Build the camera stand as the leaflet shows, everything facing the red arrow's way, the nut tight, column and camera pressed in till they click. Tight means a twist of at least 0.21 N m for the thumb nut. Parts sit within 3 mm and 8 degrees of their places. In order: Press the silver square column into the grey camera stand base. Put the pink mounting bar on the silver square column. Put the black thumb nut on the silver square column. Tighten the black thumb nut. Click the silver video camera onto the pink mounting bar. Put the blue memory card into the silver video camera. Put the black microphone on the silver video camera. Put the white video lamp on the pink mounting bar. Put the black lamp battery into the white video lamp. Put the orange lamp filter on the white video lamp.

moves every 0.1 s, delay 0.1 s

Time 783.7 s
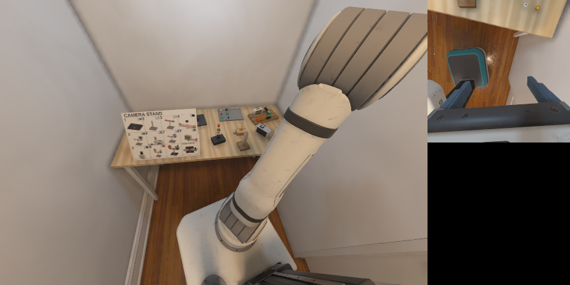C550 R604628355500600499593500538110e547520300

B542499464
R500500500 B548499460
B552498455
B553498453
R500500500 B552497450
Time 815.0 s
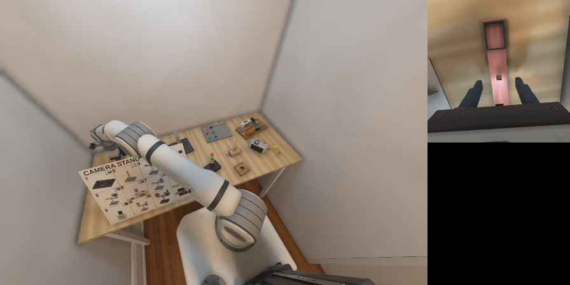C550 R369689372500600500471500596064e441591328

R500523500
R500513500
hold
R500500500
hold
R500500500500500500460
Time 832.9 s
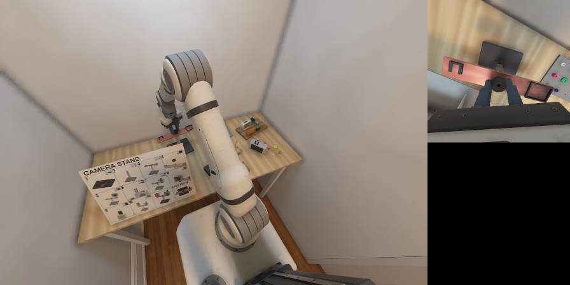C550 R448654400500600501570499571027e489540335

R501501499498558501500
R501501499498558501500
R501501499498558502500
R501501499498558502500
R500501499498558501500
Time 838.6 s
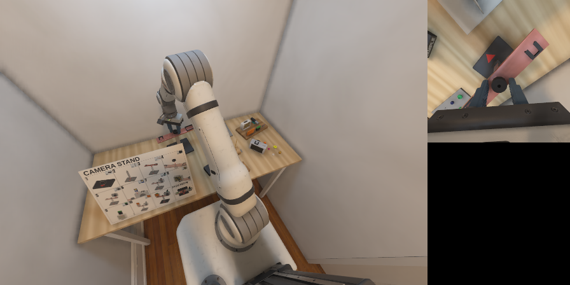C550 R448654399499600500403499524039e489541336

hold
hold
hold
R501499500500504500500
R501499500500523500500
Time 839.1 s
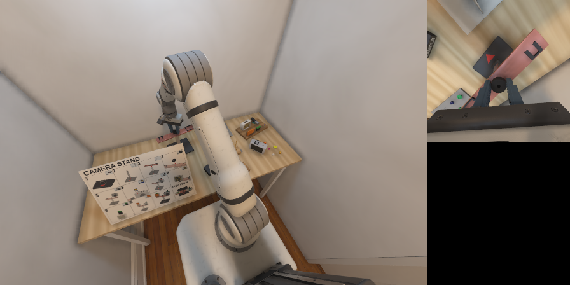C550 R448654399499600500403499524029e489541336

R501499500500543500500
R501499500499553500500
R501499500499556500500
R501499500499557500500
R501499500499556500500
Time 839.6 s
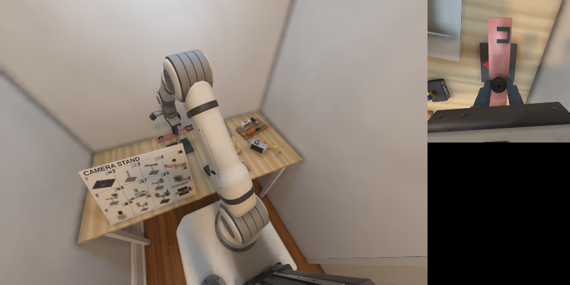C550 R448654400499600501450499586029e489541335

R501499500498556500500
R501499499498556500500
R501499499498556500500
R501499499499556501500
R501499499499557501500
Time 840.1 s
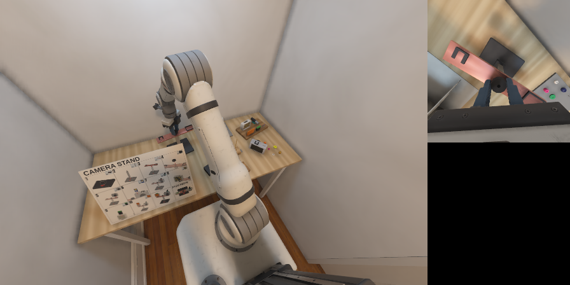C550 R448654400499600501554500584029e489541335

R501499499498557501500
R501499499498556501500
R501499499498556501500
R501499499498556501500
R501499499498557501500
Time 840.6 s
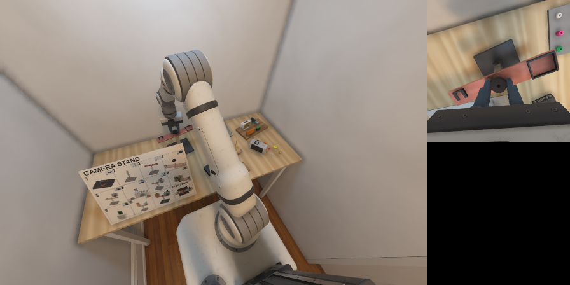C550 R448654400500600500600500500029e489541335

R501499499499557501500
R500499499499556501500
R500499499499556501500
R500499499499557501500
R500499499499556501500
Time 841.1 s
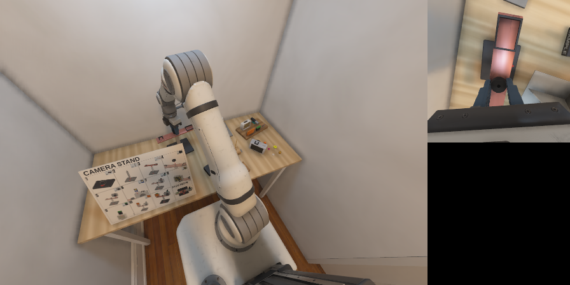C550 R448655400499600500553501415029e489541335

R500499499499555500500
R500499499499555500500
R500499499499556500500
R500499499498556501500
R500499499498552501500
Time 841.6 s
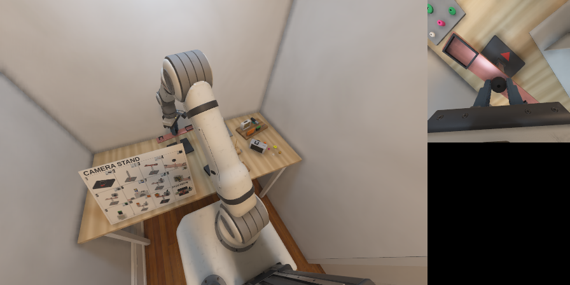C550 R448655400500600501457500410029e489541335

R500499500499533501500
R500499500499513500500
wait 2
R500499500500500501500
hold
R500499500500500501511
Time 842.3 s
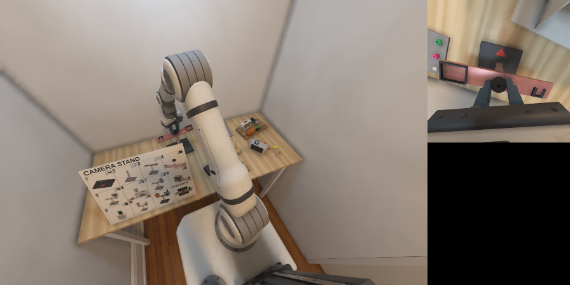C550 R448655400500600500433500426029e489541336

hold
hold
hold
hold
hold
R500500499500488500500
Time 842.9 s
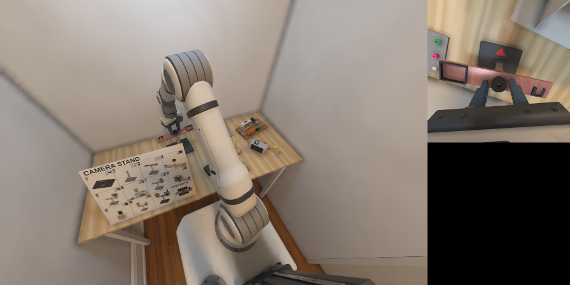C550 R448654400499600500433499426040e489541335

R500500499500467500500
R500500500501451500500
R500500500501445500500
R501499500501444500500
R500499500501445500500
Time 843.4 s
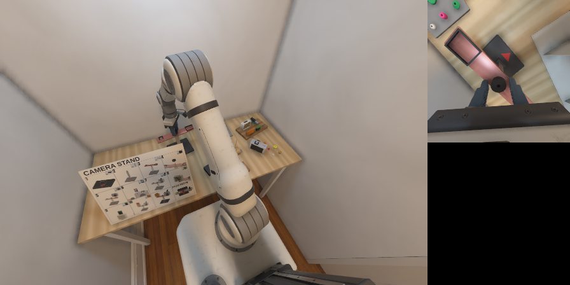C550 R448654399499600500496500400040e489541336

R500500500501445500500
R500500500501444500500
R500500500501444500500
R500500500501445500500
R500500500501445499500
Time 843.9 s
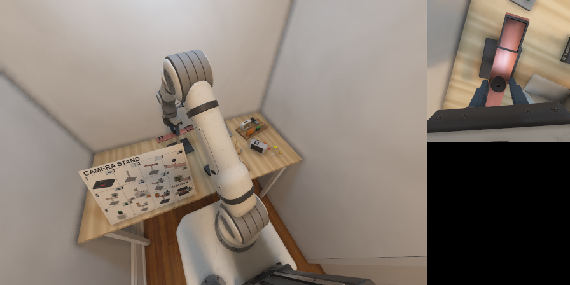C550 R448654400499600500587501451040e489541336

R500500500501444499500
R500499500501444500500
R500499499501445500500
R501500499501445500500
R500500500501444500500
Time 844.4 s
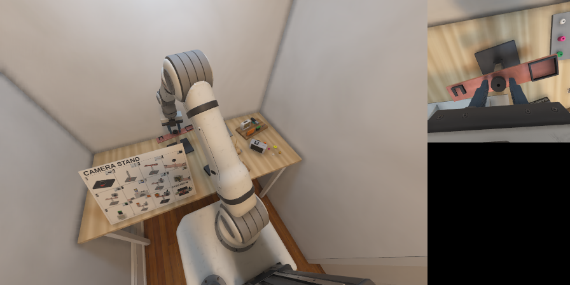C550 R448654399499600500592501538040e489541335

R500500500501444500500
R500500500501445500500
R500500500501445500500
R500499500501444500500
R500499500501444499500
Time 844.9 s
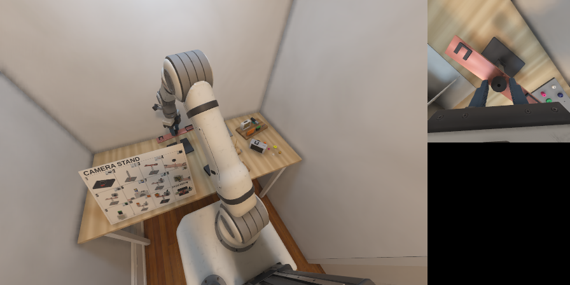C550 R448654400499600500507500600040e489541336

R500499500501445499500
R500500500501445500500
R501500500501444500500
R501500500501444500500
R500500500501445500500
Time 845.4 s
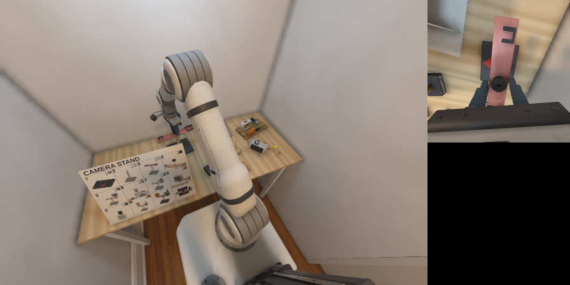C550 R448654400499600500420499560040e489541336

R500500500501457500500
R500500500501478500500
hold
R500499499500499500500
hold
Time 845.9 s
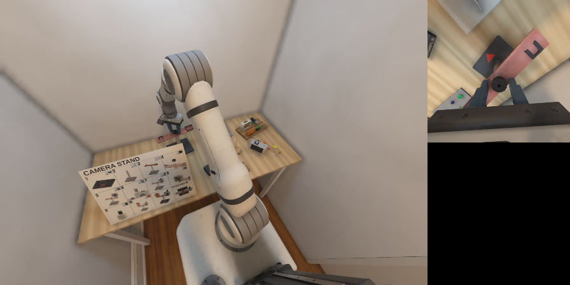C550 R448654400499600500403499524040e489541335

hold
R500500500500501500460
hold
hold
hold
hold
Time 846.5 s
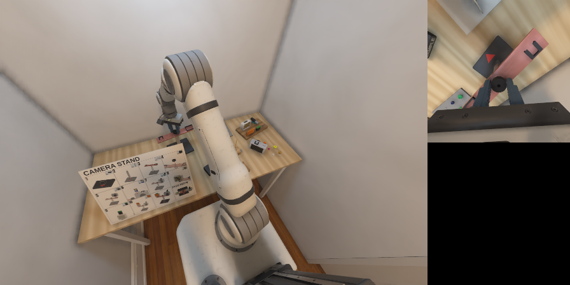C550 R448654400499600500403499525029e489541335

hold
R501500500500512500500
R501500500499533500500
R501500500499549500500
R501500500499555500500
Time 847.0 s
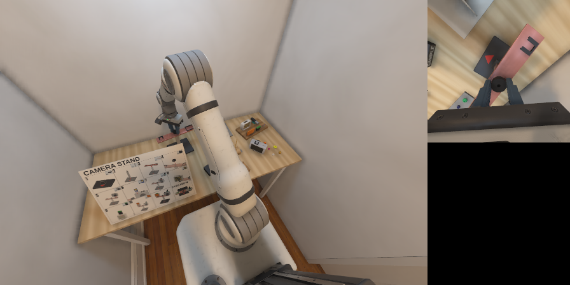C550 R448654400499600500415499552028e489541335

R501500500499556500500
R501500500499556500500
R501500500499556500500
R501500499499556500500
R501500499498556501500
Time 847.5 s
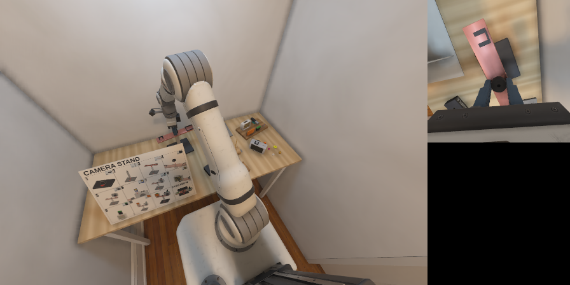C550 R448654400499600501498499600028e489541335

R501500499498556501500
R501500499498556500500
R501500499498556500500
R501500499498556500500
R501499499498556501500
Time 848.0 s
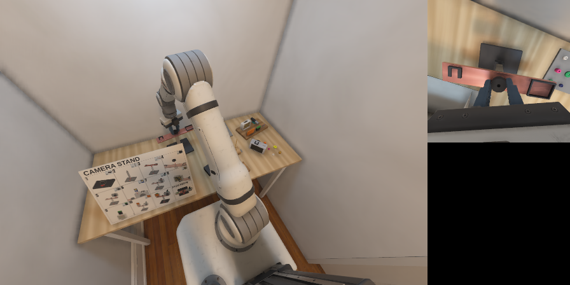C550 R448654400499600501577500564028e489541335

R501499499498556501500
R501499499498556501500
R501499499499556501500
R501499499499556501500
R500499499499556501500
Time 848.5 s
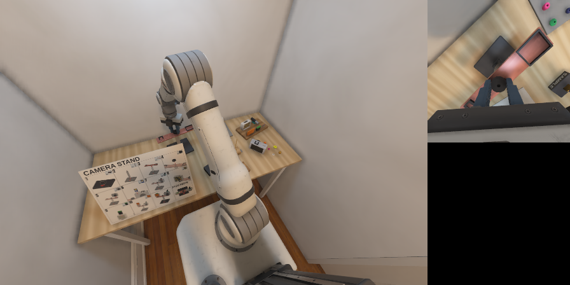C550 R448654400500600501592501460028e489541335

R500499499499556501500
R500499499499555501500
R500499499499555501500
R501499499499556501500
R501499499499556500500
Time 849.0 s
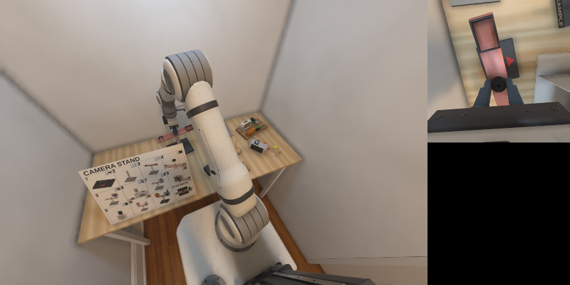C550 R448654400499600500516501401028e489541335

R500499499499556500500
R500499499498555500500
R501499499498543500500
R501499499499522500500
hold
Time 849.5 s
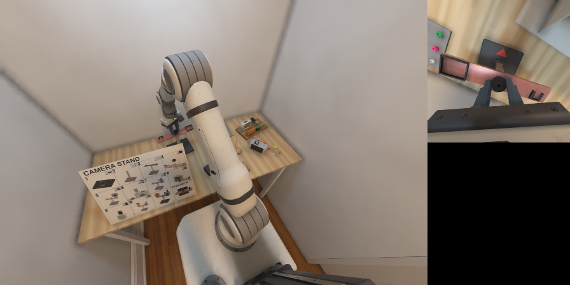C550 R448654400499600500437500422028e489541335

hold
R501499500500500500511
hold
hold
hold
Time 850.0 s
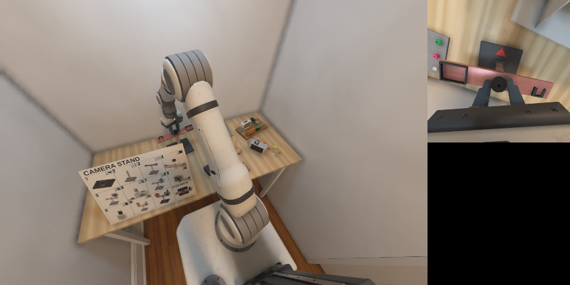C550 R448654400499600501432500426039e489541335

R499500500500496500500
R500500499500477500500
R500500499500457500500
R500500500501446500500
R500500500501444500500
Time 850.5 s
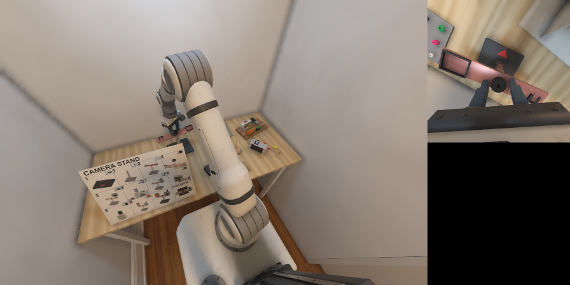C550 R448654399499600500467500405039e489541335

R500499500501443500500
R500499500501443500500
R500500500501443500500
R500500500501444500500
R500500500501444499500
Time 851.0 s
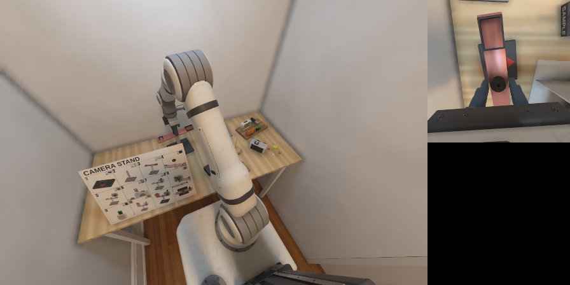C550 R448654400499600500564501423039e489541335

R500499500501444499500
R500500500501443500500
R500500500501443500500
R501500500501443500500
R500499499501444499500
